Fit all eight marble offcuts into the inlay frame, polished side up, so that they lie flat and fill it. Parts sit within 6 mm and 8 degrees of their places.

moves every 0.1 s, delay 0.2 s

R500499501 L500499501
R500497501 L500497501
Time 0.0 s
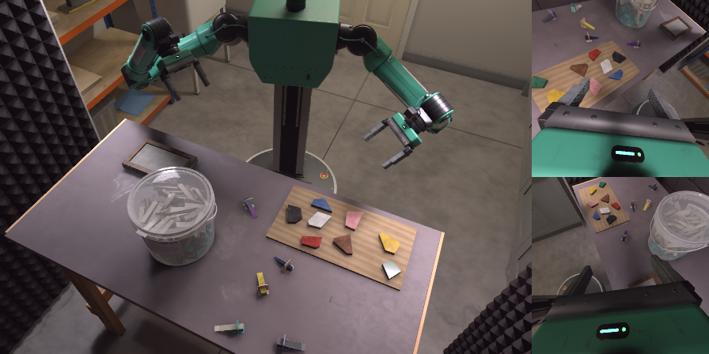C549 R440709515550568446433491426110e371743588 L582732470425563477467494594110e657758544

R500492501e500494499 L500493501e499494499
R500486502e501487500 L500486501e499486500
R501480502e501481500 L501479502e499480500
R501475502e500477498 L501475502e499477498
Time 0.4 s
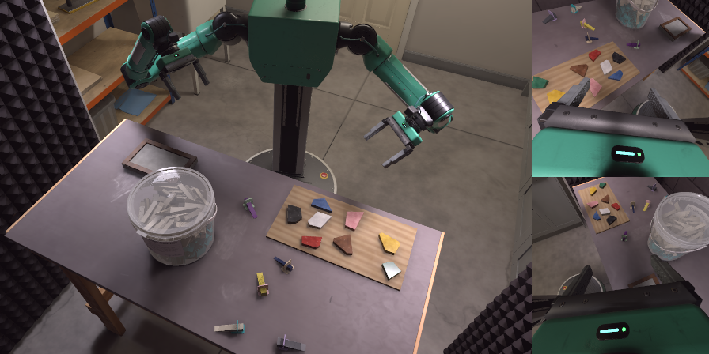C549 R440706515550568446433491426110e371740588 L582729470425563477467494594110e657755544

R500472501e499474496 L500472501e500476496
R500474501e500477497 L500475501e500477497
R500478501e501480499 L500478501e499479499
R500478501e501479499 L500477501e499478499
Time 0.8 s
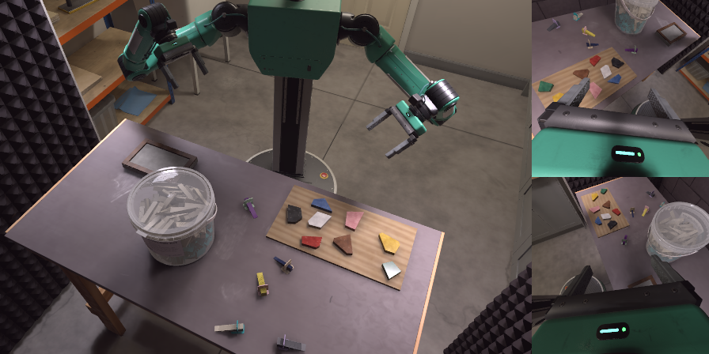C549 R440695515550568446433491426110e371730587 L582718470425563477467494594110e657745543

R500478502e500478499 L500477502e499478499
R500478502e500479499 L501478502e499479499
R500479501e500480499 L501479501e499480499
R500479501e500480499 L500479501e499480499
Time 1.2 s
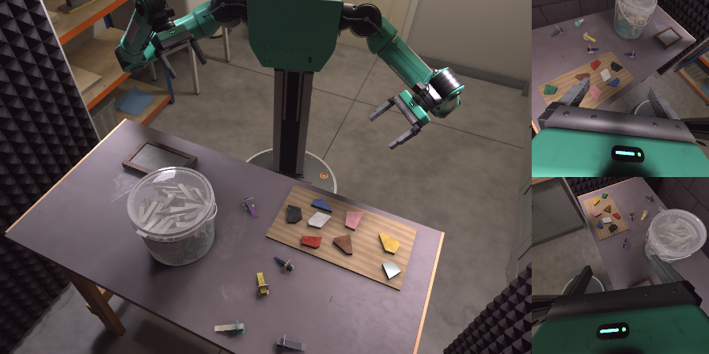C549 R440686515550568446433491426110e371721587 L582709470425563477467494594110e657736543

R501479501e501480499 L500479501e499480499
R501478502e501480499 L500478501e499479499
R500479502e501480500 L500479501e499479500
R500483502e501483503 L500483502e499481502
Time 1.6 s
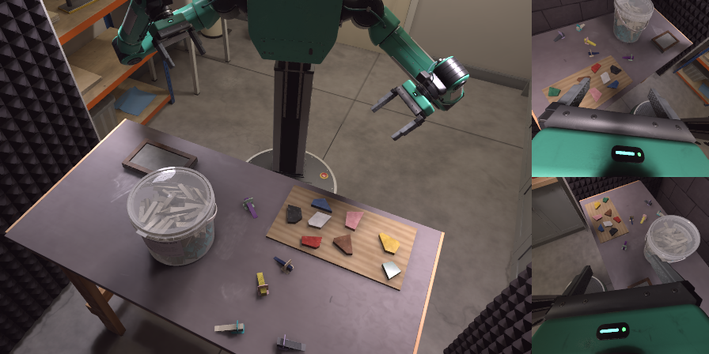C549 R440677515550568446433491426110e371711587 L582700470425563477467494594110e657727543

R500489501e501489502 L500489502e499487502
hold
hold
hold
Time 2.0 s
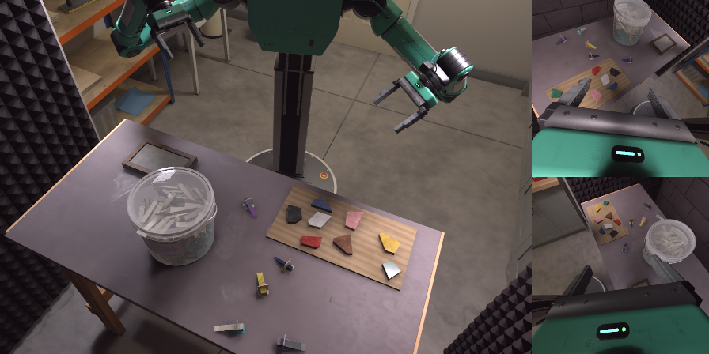C549 R440672515550568446433491426110e372707589 L582695470425563477467494594110e657721544

hold
hold
B501501501
B505508508
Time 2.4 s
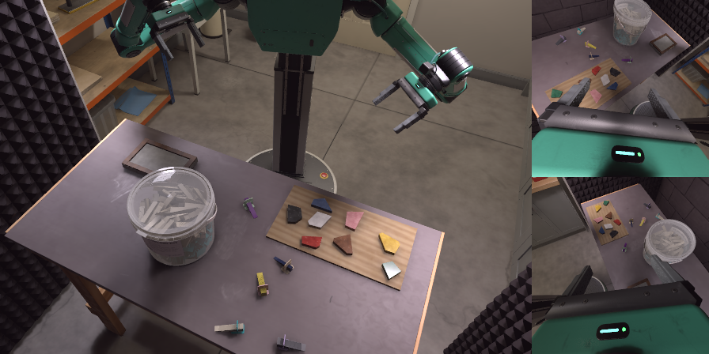C549 R440672515550568446433491426110e371707588 L582695470425563477467494594110e657721544

L501499500 B511520518
B517532528
B522542537
B526549544
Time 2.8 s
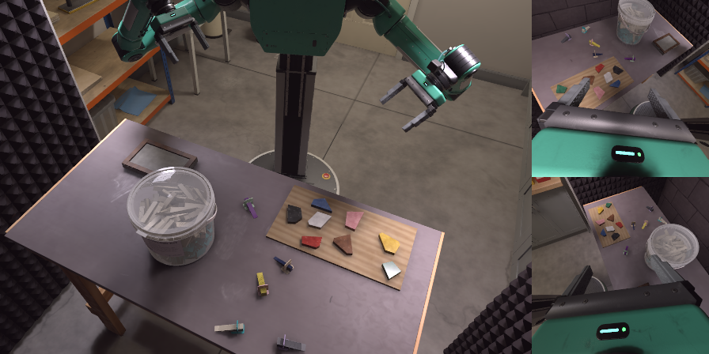C549 R450672507553567448437491423110e380706575 L595694468427563474462495592110e667721545

B529553548
B529554549
B527552547
B524546542
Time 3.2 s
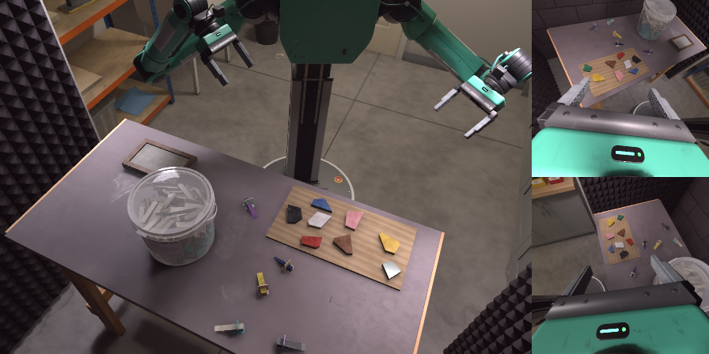C549 R489672481559568456448491415110e408707541 L638695463431563464449494586110e697721551

B520538535
B515527525
B509515514
hold
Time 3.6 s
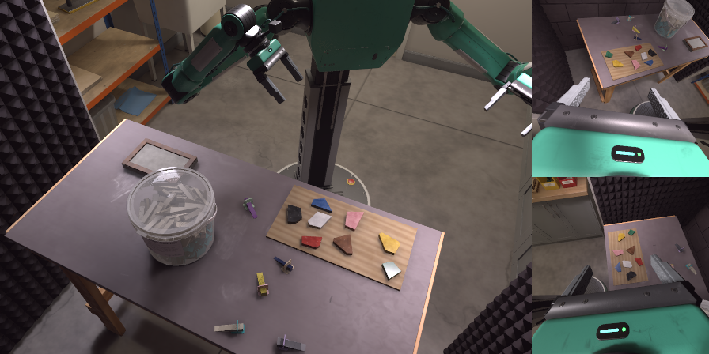C549 R520672468563568463457490410110e432706519 L670696465435562457441494580110e719721558

hold
hold
hold
hold
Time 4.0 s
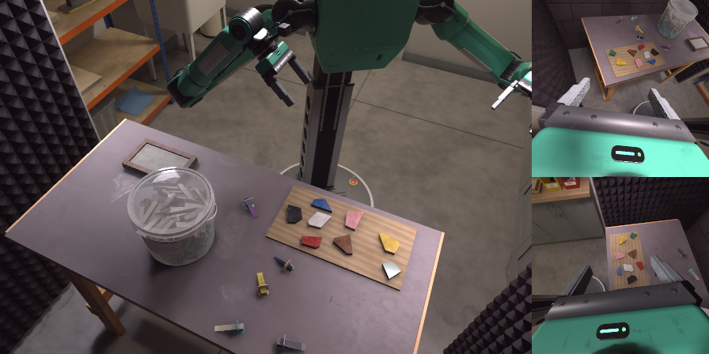C549 R520672467564568463458491410110e434706517 L670694466436563456440495580110e720721559

hold
hold
hold
hold
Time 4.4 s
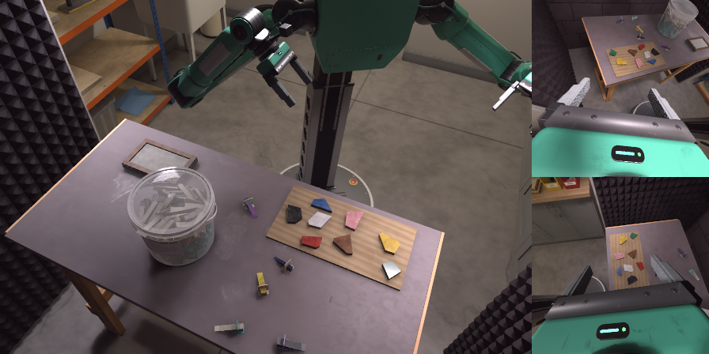C549 R522672467564568463458491410110e434706516 L671695466435562456440494580110e720721559

hold
R502507496501504500467
R504516491502509500500
R505525486503514500500
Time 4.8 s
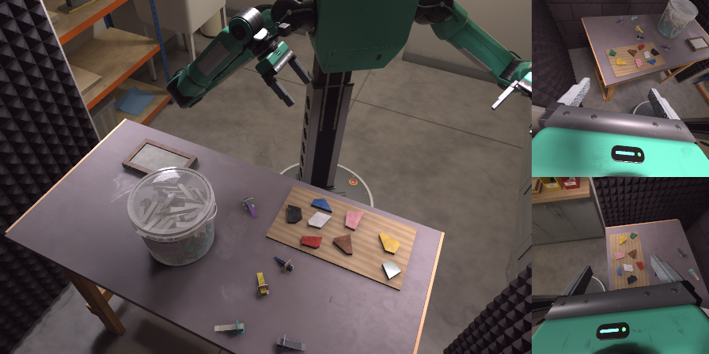C549 R521673466563568462456491411109e434707517 L671695466435563456440494580110e720721559

R505533481504518501500
R506544476505523501500e508516500
R507552472506527500500
R508556471506528500500
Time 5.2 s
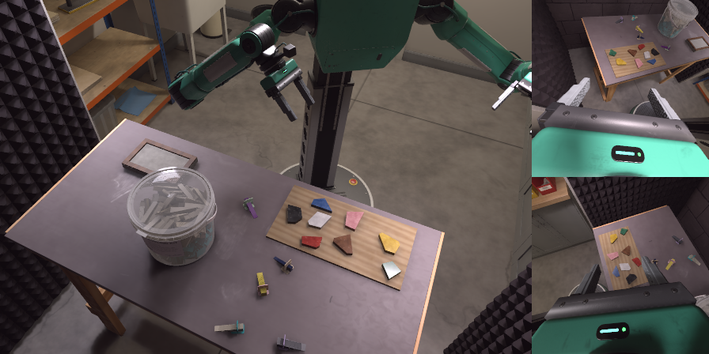C549 R524688458551571451434496425077e436711518 L671695466435563456440494580110e720721559

R508557471506528501500
R507560472506528501500
R507561473505528501500e533535491
R507561474505527501500
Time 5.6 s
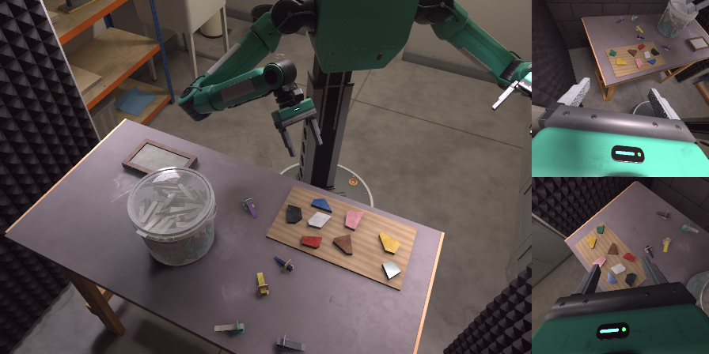C549 R527713444528576442409501458077e444722515 L671695466435563456440494580110e720721559

R507562475506527501500
R506559477506525501500e532523492
R506556480505523501500e520506487
R505550482504521501500e513497484
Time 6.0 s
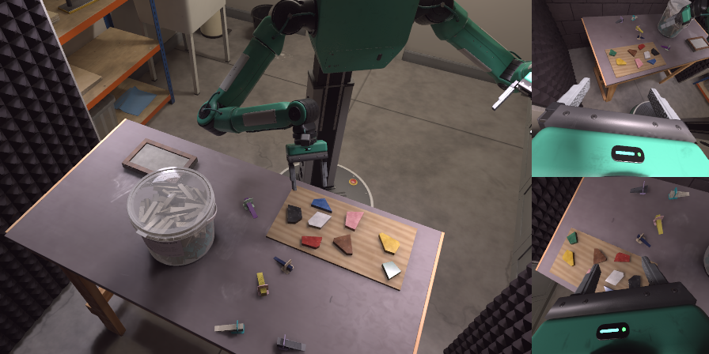C549 R530739433505581442400502495077e458735513 L671695466435563456440494580110e720721559

R504545484503518500500e512494482
R504538487503515500500e510492482
R502531489503513500500e508490482
R502523492502510500500e507491485
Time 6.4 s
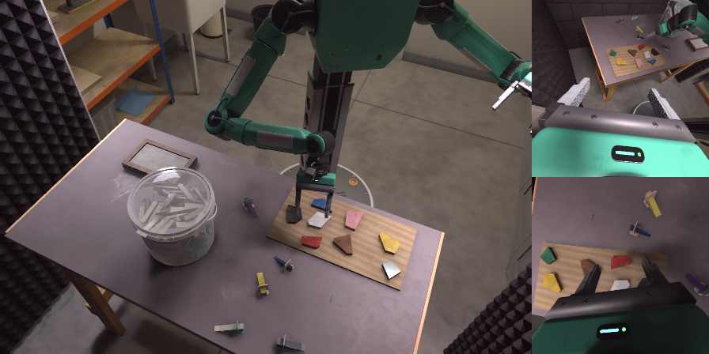C549 R533759426489584447403501522077e463733506 L671695466435563456440494580110e720721559

R501518495502507500500e508496491
R500512497501504500500e507498494
R500507499500503500500e504498495
R500503500500501500500
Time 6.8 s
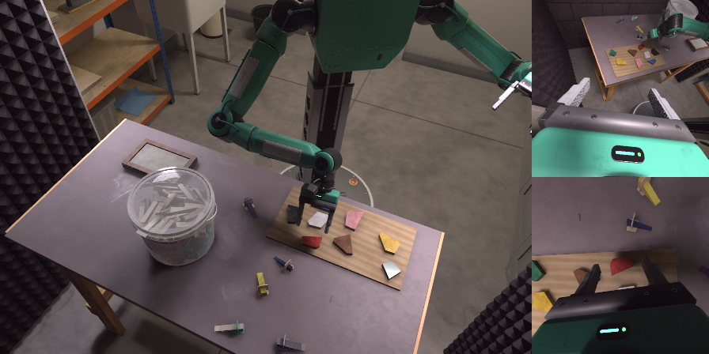C549 R533768423483586451406500533077e466731501 L671695466435563456440494580110e720721559

hold
R499499501
hold
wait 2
R499499501
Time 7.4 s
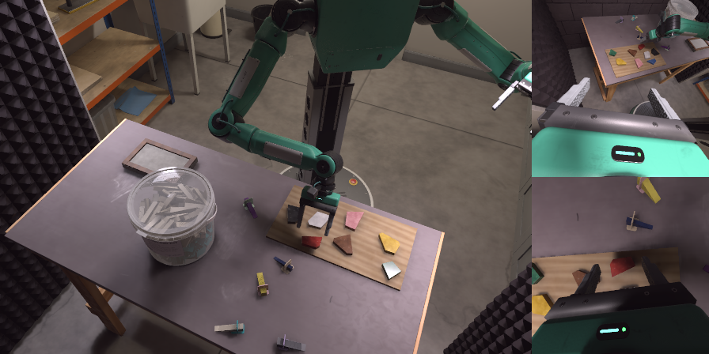C549 R534769422482586452406500534077e466730501 L671695466435563456440494580110e720721559

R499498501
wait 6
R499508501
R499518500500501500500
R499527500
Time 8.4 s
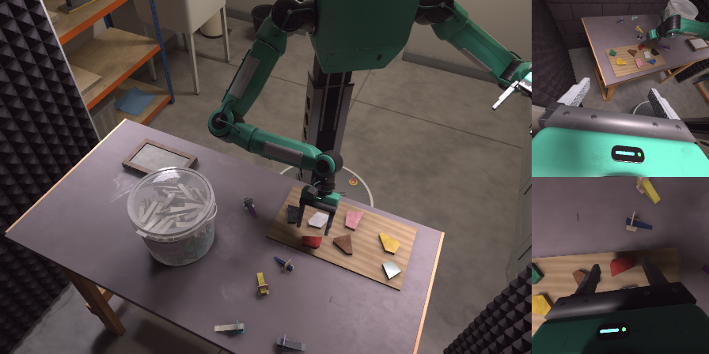C549 R534769422482586451406500534077e466731501 L671695466435563456440494580110e720721559

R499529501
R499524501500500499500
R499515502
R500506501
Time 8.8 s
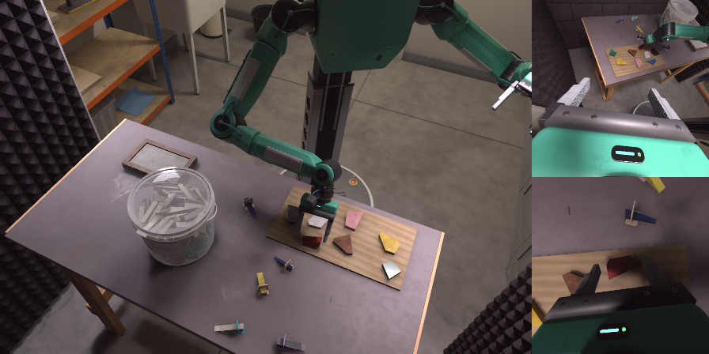C549 R533780422482586452406500535077e467734503 L671695466435563456440494580110e720721559

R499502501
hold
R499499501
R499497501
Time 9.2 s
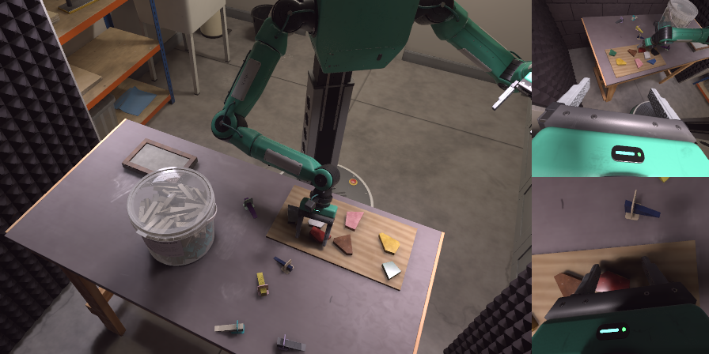C549 R533783422482586452406500535077e468735504 L671695466435563456440494580110e720721559

R499490501
R499483501500499500500
R500484501500492500500
R501489501500485500500
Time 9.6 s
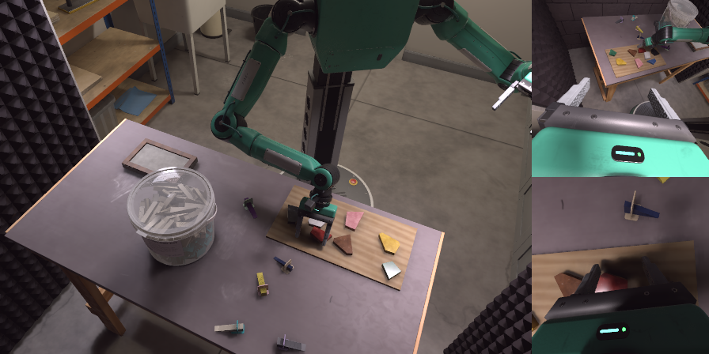C549 R533781422482586452406500535077e467734503 L671695466435563456440494580110e720721559

R502492501500479500500
R505492502500476500477
R506493502500475500500
R508495502499474499500
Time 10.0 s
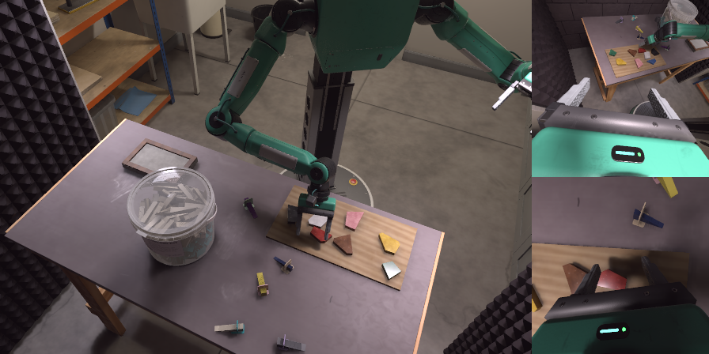C549 R534776422494586449401500512077e460729504 L671695466435563456440494580110e720721559

R509496502499474499500
R509497503500474499500
R509498503500474500500
R509499503500475500500
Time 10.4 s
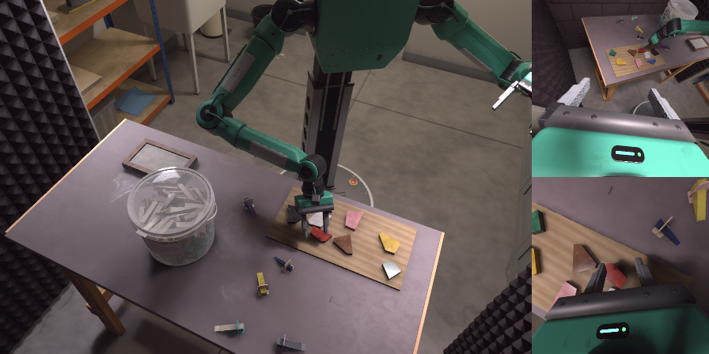C549 R538774423514586450404500473054e454724505 L671695466435563456440494580110e720721559

R508498502500476499500e495487495
R508499503500477499500
R507499502499479500500
R506499503500481500500
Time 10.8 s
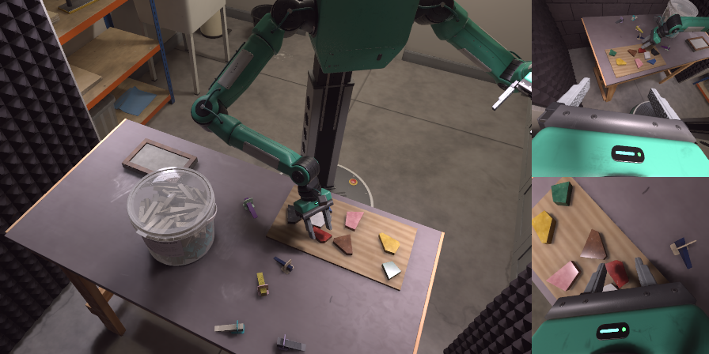C549 R542774424530586459420500440054e452719504 L671695466435563456440494580110e720721559

R505498502500484500500
R504499502500487500500
R504499502500490500500
R503499501500492499500
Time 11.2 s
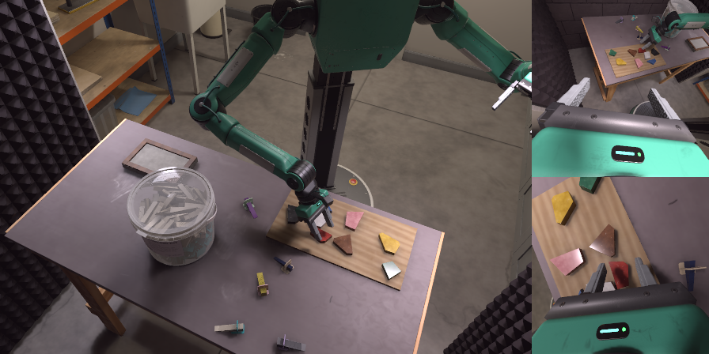C549 R545774424540586468438500421054e452717502 L671695466435563456440494580110e720721559

R502499501500495499500
R501499502500497500500
hold
hold
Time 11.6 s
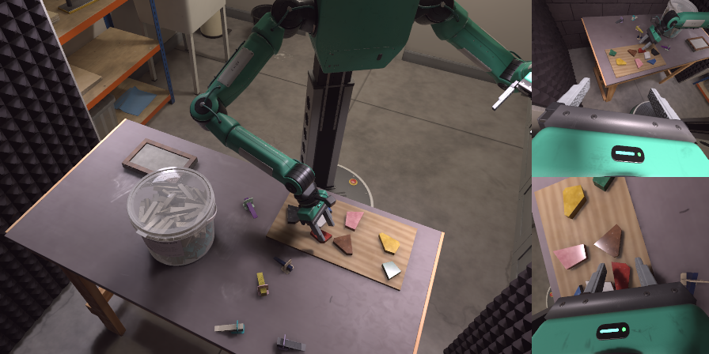C549 R546774424543586473447500415054e453717501 L671695466435563456440494580110e720721559

hold
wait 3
R499505502
R499511502500499500500
R499516502
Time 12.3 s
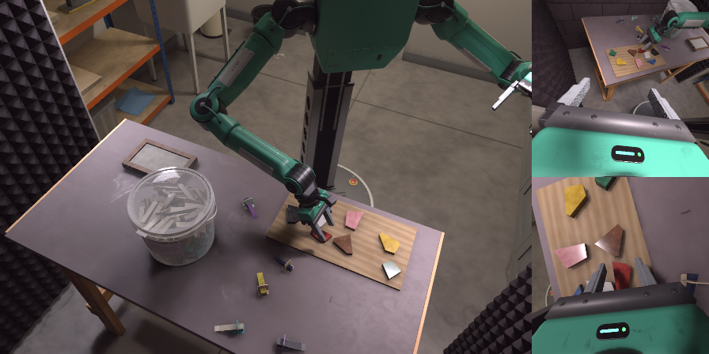C549 R546775425543586473447500415054e453717501 L671695466435563456440494580110e720721559

R499517501
R500514501
R499510501
hold
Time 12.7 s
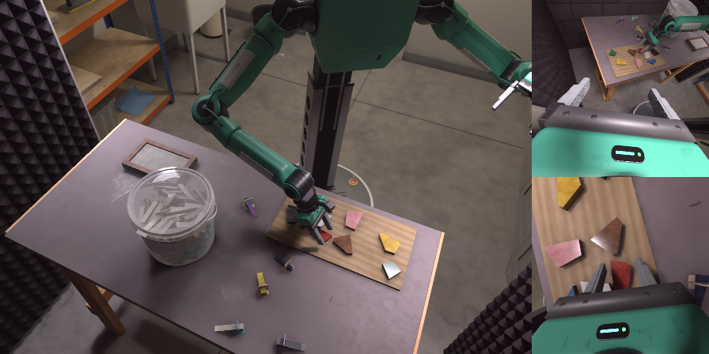C549 R546782425544586474448500414054e454719502 L671695466435563456440494580110e720721559

hold
hold
R500499501
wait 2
R500499501
hold
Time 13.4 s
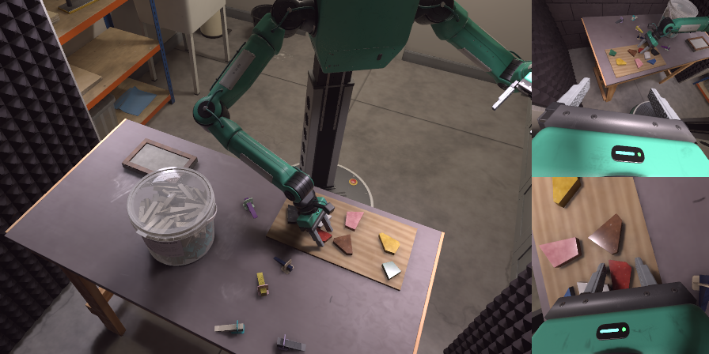C549 R546784425544586474448500414054e454720502 L671695466435563456440494580110e720721559

hold
R500499501500500500496
hold
R500499501500500500496
R499499501
R499499501499500500496
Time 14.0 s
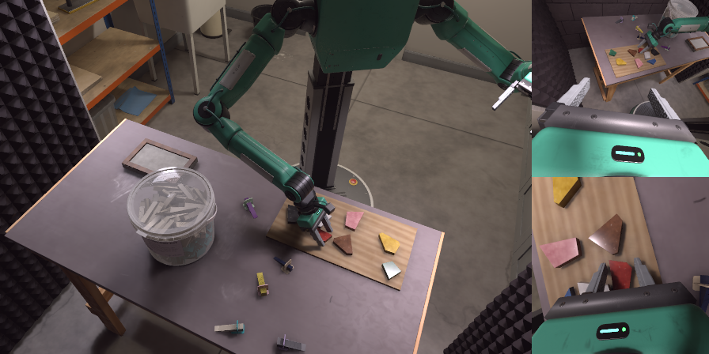C549 R546784425543586474448500414046e455720502 L671695466435563456440494580110e720721559

hold
R500499501500500500496
hold
R500499501500500500496
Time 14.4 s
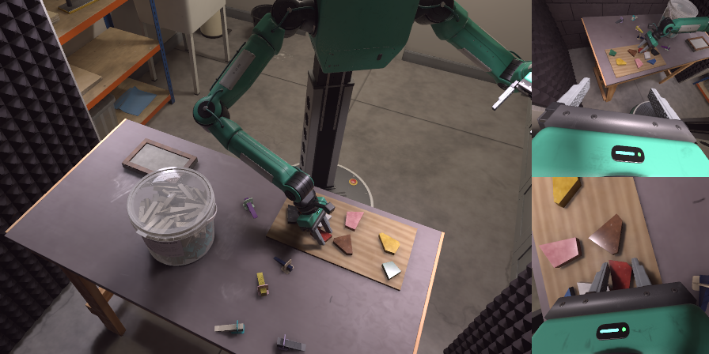C549 R546784425543586473448500414040e454720502 L671695466435563456440494580110e720721559

hold
hold
R499499501
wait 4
R499499501
hold
hold
hold
R499489501
R498479502
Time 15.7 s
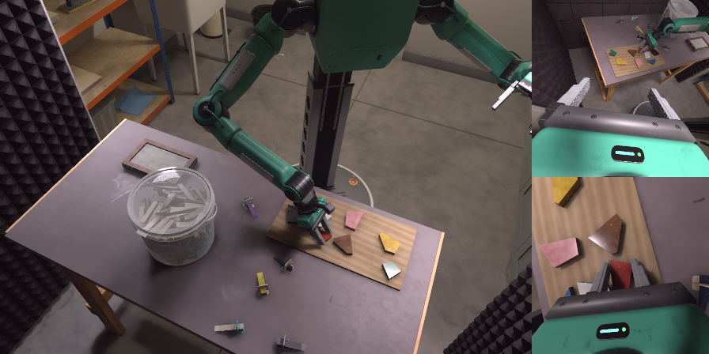C549 R546784425543586473448500414040e454720502 L671695466435563456440494580110e720721559

R490471506500505500500
R479470513500510500500
R463475522500514500500
R451483530501516499500
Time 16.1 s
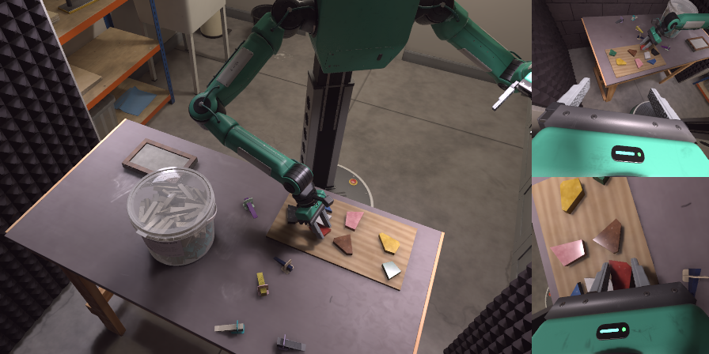C549 R542773427541586470442499419040e448715505 L671695466435563456440494580110e720721559

R446491533500517499500
R445495533500517500500e463471539
R445498533501517500500
R444499533501518500500
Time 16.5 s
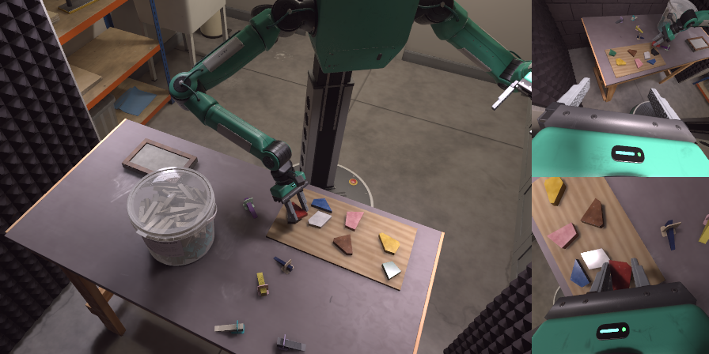C549 R519768440533586460424500436040e431705521 L670695466435563456440494580110e720721559

R445500533500518500500
R444499534500518500500
R444499534500517500500
R444499534501517500500
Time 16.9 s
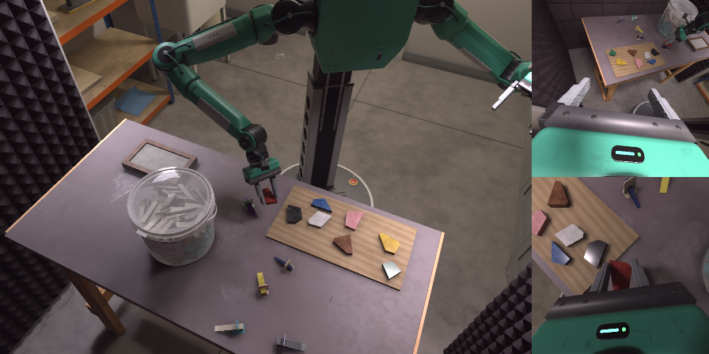C549 R495768454522586453409500458040e419688539 L671695466435563456440494580110e720721559

R445500533501518500500
R444500533500519501500
R444500534500518501500
R443499534501518500500e501461524
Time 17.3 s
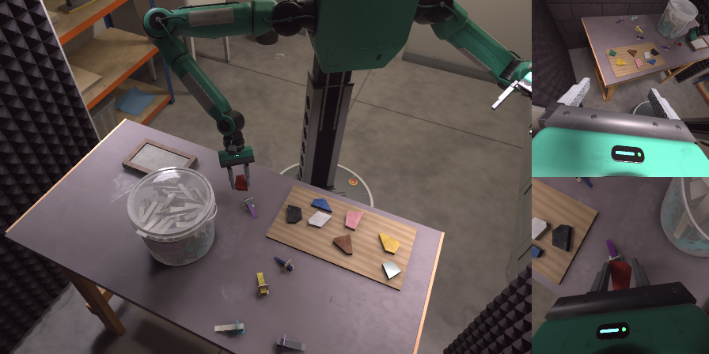C549 R471768468509586449401500484040e415665551 L671695466435563456440494580110e720721559

R444499535501518500500e503469524
R444499534500518500500e503475526
R446499533500517500500e503484530
R449500530500517501500e501493536
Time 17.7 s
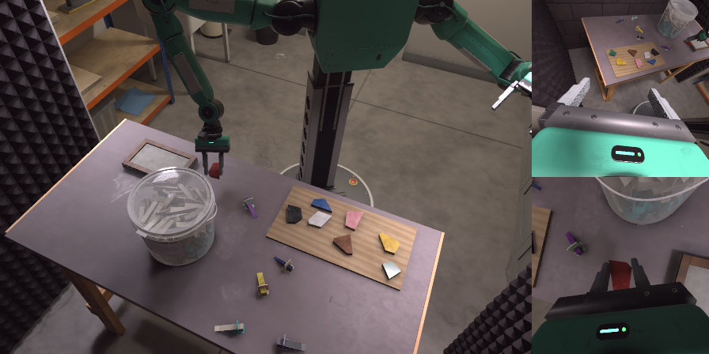C549 R447768483496586449400501510040e416650561 L671695466435563456440494580110e720721559

R455501527500515501500e501500535
R458502525500513500500e502504532
R465504521500511500500e502508526
R473505517500509500500e501509523
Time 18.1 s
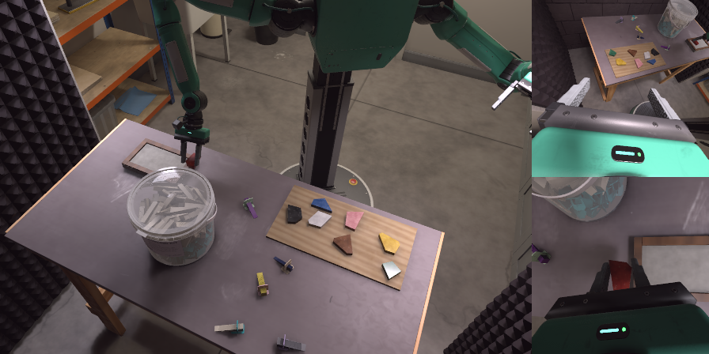C549 R426769495484586451405501532040e417649577 L670695466435563456440494580110e720721559

R481507512500507500500e500512516
R487508509500506501500e499512511
R493507505e499511505
R498505502
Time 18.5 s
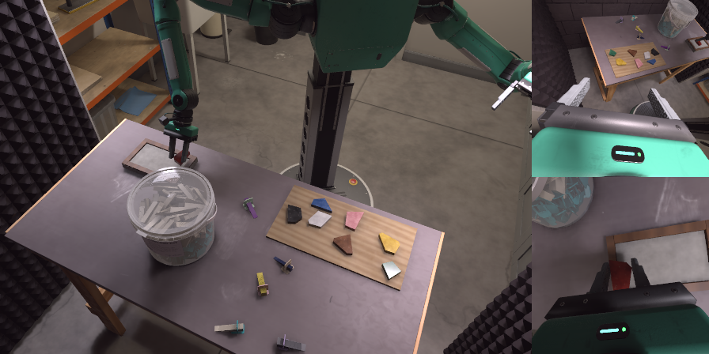C549 R417772500479586453409501543040e417654584 L670695466435563456440494580110e720721559

R501503501
R501500501
hold
hold
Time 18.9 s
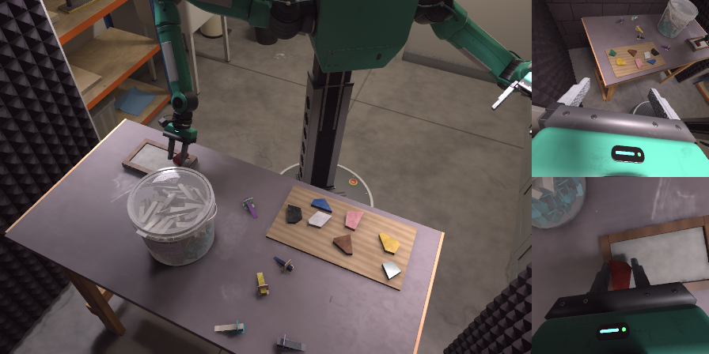C549 R416774500478586453410500543040e417656585 L670695466435563456440494580110e720721559

hold
hold
R501499501
hold
hold
hold
R501499501
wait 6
R500500502
R500502502
R500503503e500506501
R499504503e500507503
